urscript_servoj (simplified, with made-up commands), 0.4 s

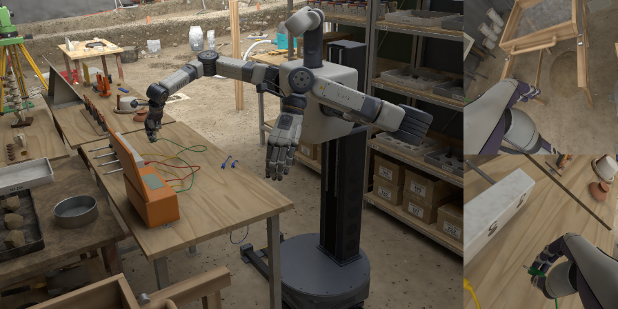R joints 107 62 -116 89 76 -85 115, 570 -455 872, 5 25 -97, 7 -97 -24, 8, tips 15 36 124, 23 58 126, 5 59 124, -10 42 56, -22 42 51. L joints 118 77 -90 109 81 -98 63, 482 413 1074, -8 -14 -99, -83 -53 15, 96, tips 15 12 123, 21 -106 124, 4 -106 125, -13 -107 122, -28 -104 102. Torso joints 598. Base. Camera 1072 1314 1600, -41 -81 -42, -88 47 -7
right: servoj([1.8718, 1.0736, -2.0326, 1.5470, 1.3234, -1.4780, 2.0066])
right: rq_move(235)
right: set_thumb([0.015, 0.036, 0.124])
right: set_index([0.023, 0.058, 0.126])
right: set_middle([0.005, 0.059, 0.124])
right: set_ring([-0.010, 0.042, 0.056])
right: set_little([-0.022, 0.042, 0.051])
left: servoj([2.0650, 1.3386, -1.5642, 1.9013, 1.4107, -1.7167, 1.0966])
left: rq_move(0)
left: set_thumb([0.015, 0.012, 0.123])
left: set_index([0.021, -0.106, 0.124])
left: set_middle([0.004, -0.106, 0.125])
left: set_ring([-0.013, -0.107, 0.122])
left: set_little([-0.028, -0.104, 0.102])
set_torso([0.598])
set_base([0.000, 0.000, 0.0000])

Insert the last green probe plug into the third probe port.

right: servoj([1.8423, 1.0586, -2.0572, 1.4643, 1.3419, -1.4348, 2.0273])
right: rq_move(255)
right: set_thumb([0.019, 0.064, 0.111])
right: set_index([0.020, 0.042, 0.119])
right: set_middle([0.005, 0.047, 0.119])
left: servoj([2.0655, 1.3388, -1.5638, 1.9013, 1.4112, -1.7177, 1.0965])
